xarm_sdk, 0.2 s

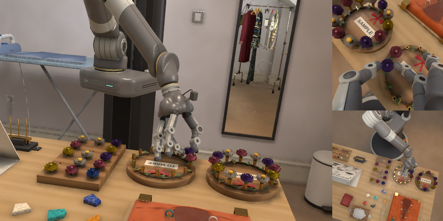R 307 519 68, 23 52 -82, 93 -38 2, 28, tips 0 -27 175, 30 97 176, 0 24 177, -30 95 176. Camera 1175 916 453, -84 -47 -28, -50 86 8
arm.set_servo_cartesian([307.1, 519.3, 68.3, 178.8, -34.4, 68.4])
arm.set_gripper_position(158)
arm.move_thumb(0.0, -27.3, 174.9)
arm.move_index(30.3, 96.9, 175.5)
arm.move_middle(0.0, 24.3, 177.3)
arm.move_ring(-30.3, 94.7, 176.5)

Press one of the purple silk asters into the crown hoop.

arm.set_servo_cartesian([307.8, 518.6, 63.7, 178.9, -34.1, 68.3])
arm.set_gripper_position(74)
arm.move_thumb(0.0, -11.7, 169.5)
arm.move_index(30.3, 95.8, 176.0)
arm.move_middle(0.0, 0.5, 168.5)
arm.move_ring(-30.3, 94.9, 176.3)
